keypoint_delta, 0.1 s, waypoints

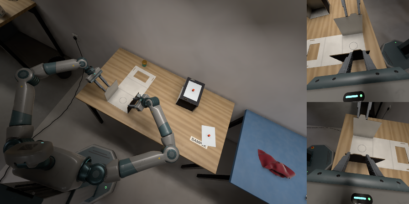R -49 1056 494, -56 76 33, 49 -1 87, 61. L -266 1060 616, 56 76 -32, -50 0 -87, 39. Base. Camera 1214, 10 90 43, 99 -11 0

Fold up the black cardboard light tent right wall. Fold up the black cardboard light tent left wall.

R500503499498501494502503502 L500503500503502509495502495 B500501500
